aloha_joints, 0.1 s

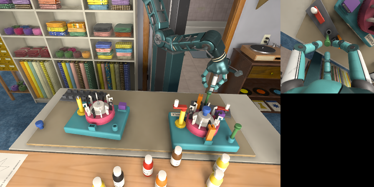R joints -97 24 84 34 -86 125, -41 457 136, 0 0 -100, 92 -39 0, 33, tips 0 -25 152, 22 13 153, -22 12 153. Torso joints 839. Base. Camera 570 830 559, -39 -70 -59, -87 49 0
[-1.701, 0.427, 1.466, 0.588, -1.503, 2.183, 0.23, 0.000, -0.025, 0.152, 0.022, 0.013, 0.153, -0.022, 0.012, 0.153, 0.839, 0.000, 0.000, 0.000]

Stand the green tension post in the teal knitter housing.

[-1.701, 0.425, 1.453, 0.589, -1.491, 2.175, 0.23, 0.000, -0.025, 0.152, 0.022, 0.012, 0.153, -0.022, 0.012, 0.153, 0.839, 0.000, 0.000, 0.000]
